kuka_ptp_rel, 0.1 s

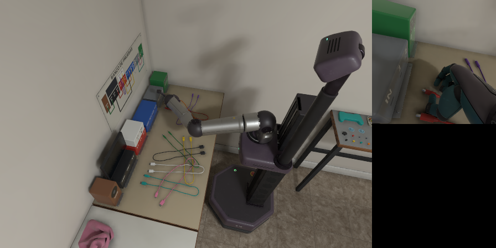R joints -13 99 -79 60 58 44 87, 672 -315 5, 35 -14 -93, -33 -94 1, 10, tips 18 29 106, 18 65 108, 6 44 74, -10 41 66, -21 39 60. Torso joints 737. Base. Camera 287 805 1220, 14 -61 -78, -97 -23 0

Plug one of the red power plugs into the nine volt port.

GRIP(10.1)
